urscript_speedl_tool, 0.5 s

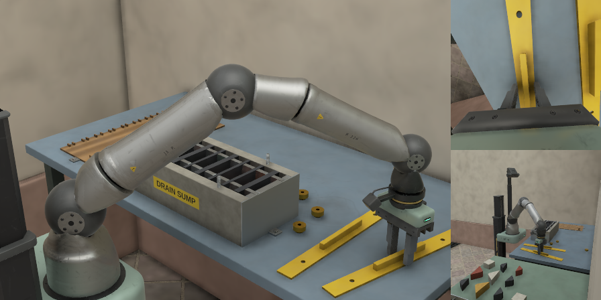R 342 764 1141, 1 100 0, -55 0 84, 34. Base. Camera 777, -1 42 91, 100 2 0

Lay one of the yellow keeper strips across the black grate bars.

speedl(in_tool([0.000, 0.000, -0.007, 0.00, 0.00, 0.00]), a=5)
rq_move(255)
set_base([0.000, 0.000, 0.000])
